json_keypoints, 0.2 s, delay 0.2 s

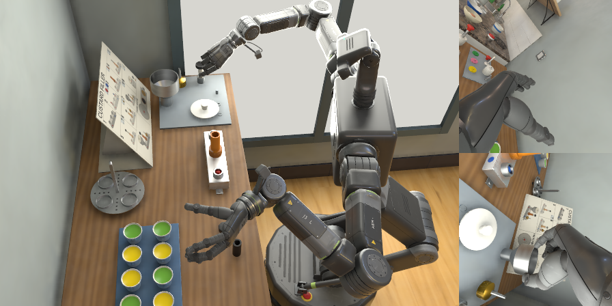R 562 -306 182, 70 -18 -69, 26 97 0, 36, tips 15 11 124, 15 82 125, 6 44 74, -10 41 65, -21 39 60. L 475 558 400, 98 19 2, 18 -98 3, 96, tips 15 12 123, 21 -106 124, 4 -106 125, -13 -107 122, -28 -104 102. Base. Camera 342 1149 1302, 6 -68 -73, -99 -10 1
{"right": {"points": [478.6, -284.5, 264.9, 555.0, -333.5, 181.6, 569.4, -279.3, 181.8], "thumb": [14.6, 11.5, 124.5], "index": [15.0, 81.5, 125.5], "middle": [6.5, 43.6, 74.3], "ring": [-9.8, 40.6, 65.5], "little": [-21.4, 39.1, 59.6]}, "left": {"points": [357.1, 536.1, 397.6, 485.8, 501.3, 401.6, 464.3, 615.3, 398.5], "thumb": [15.1, 12.0, 123.1], "index": [21.1, -105.7, 124.2], "middle": [4.0, -106.2, 125.3], "ring": [-12.5, -106.9, 121.5], "little": [-28.1, -104.4, 102.2]}, "base": [0.0, 0.0, 0.000]}

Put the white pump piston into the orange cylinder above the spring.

{"right": {"points": [503.6, -363.2, 248.3, 574.9, -421.2, 166.2, 595.3, -368.5, 166.2], "thumb": [14.7, 12.4, 124.5], "index": [15.1, 81.7, 125.5], "middle": [6.5, 43.7, 73.7], "ring": [-9.8, 40.6, 65.3], "little": [-21.0, 39.1, 59.2]}, "left": {"points": [357.2, 535.9, 397.9, 485.8, 501.2, 401.7, 464.3, 615.1, 398.5], "thumb": [15.0, 11.9, 123.1]}, "base": [-0.1, 0.0, 0.000]}
